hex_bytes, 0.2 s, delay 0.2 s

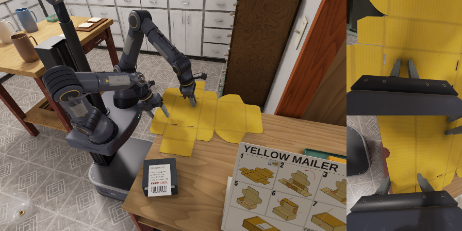R -100 699 714, 41 91 -9, 88 -42 -20, 71. L 74 693 799, 27 96 -6, -21 0 -98, 20. Base. Camera 710, -4 70 71, 100 5 0

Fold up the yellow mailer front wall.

7F797675888B8048015CA801804805807765812D20800800800
